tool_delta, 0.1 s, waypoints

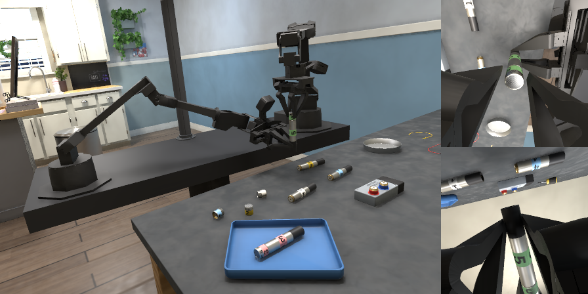R 187 270 861, 65 25 -72, 74 2 67, 19. L 191 178 858, 0 100 -1, -36 1 93, 31. Camera 370, -3 29 96, 99 10 0

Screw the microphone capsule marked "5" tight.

R500500500500501500490 L500500500500500501500
